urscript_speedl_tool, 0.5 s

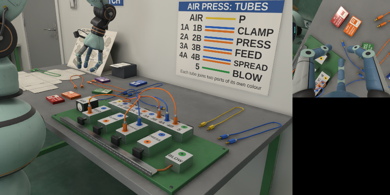R -267 254 1117, -37 93 -5, 61 28 74, 43, tips 0 -36 147, 22 13 147, -23 13 147. Base. Camera 406, 0 34 94, 100 0 0

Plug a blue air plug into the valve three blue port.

speedl(in_tool([-0.024, 0.023, 0.029, 0.21, 0.15, 0.43]), a=5)
rq_move(229)
set_thumb([0.000, 0.015, -0.004])
set_index([-0.013, -0.008, -0.004])
set_middle([0.005, -0.004, -0.004])
set_base([0.000, 0.000, 0.000])
